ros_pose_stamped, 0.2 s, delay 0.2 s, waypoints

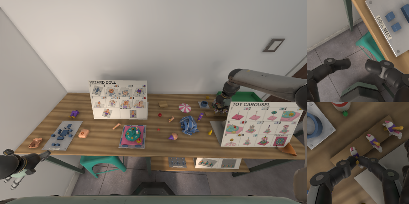R 637 -491 88, 12 -17 -98, -55 -83 8, 0, tips 0 -10 144, 23 80 144, 0 6 147, -23 84 142. L 275 598 72, 26 36 -89, 82 -58 1, 20, tips 0 20 129, 23 -103 129, 0 -18 130, -23 -103 129. Base. Head 0 46. Camera 134 0 677, 69 0 -72, 0 -100 0
right_pose: {position: {x: 0.6373, y: -0.4912, z: 0.0879}, orientation: {x: 0.954, y: -0.281, z: 0.085, w: 0.067}}
right_gripper: {position: 0.0000}
right_thumb: {thumb_x: 0.0000, thumb_y: -0.0100, thumb_z: 0.1444}
right_index: {index_x: 0.0230, index_y: 0.0798, index_z: 0.1442}
right_middle: {middle_x: 0.0000, middle_y: 0.0062, middle_z: 0.1465}
right_ring: {ring_x: -0.0230, ring_y: 0.0839, ring_z: 0.1424}
left_pose: {position: {x: 0.2749, y: 0.5977, z: 0.0722}, orientation: {x: -0.864, y: -0.447, z: -0.206, w: 0.104}}
left_gripper: {position: 0.0202}
left_thumb: {thumb_x: 0.0000, thumb_y: 0.0199, thumb_z: 0.1287}
left_index: {index_x: 0.0230, index_y: -0.1025, index_z: 0.1291}
left_middle: {middle_x: 0.0000, middle_y: -0.0180, middle_z: 0.1305}
left_ring: {ring_x: -0.0230, ring_y: -0.1027, ring_z: 0.1287}
base: {forward: 0.0000, left: 0.0000, turn_left: 0.000}
head: {pan: 0.000, tilt: 0.802}

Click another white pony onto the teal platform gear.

right_pose: {position: {x: 0.6372, y: -0.4906, z: 0.1118}, orientation: {x: 0.955, y: -0.276, z: 0.085, w: 0.066}}
right_thumb: {thumb_x: 0.0000, thumb_y: -0.0001, thumb_z: 0.1396}
right_index: {index_x: 0.0230, index_y: 0.0788, index_z: 0.1446}
right_middle: {middle_x: 0.0000, middle_y: -0.0096, middle_z: 0.1387}
right_ring: {ring_x: -0.0230, ring_y: 0.0771, ring_z: 0.1451}
left_pose: {position: {x: 0.2754, y: 0.5985, z: 0.0718}, orientation: {x: -0.864, y: -0.447, z: -0.206, w: 0.103}}
left_gripper: {position: 0.0206}
left_thumb: {thumb_x: 0.0000, thumb_y: 0.0206, thumb_z: 0.1288}
left_index: {index_x: 0.0230, index_y: -0.1021, index_z: 0.1297}
left_middle: {middle_x: 0.0000, middle_y: -0.0183, middle_z: 0.1304}
left_ring: {ring_x: -0.0230, ring_y: -0.1027, ring_z: 0.1284}
base: {forward: 0.0000, left: 0.0000, turn_left: 0.001}
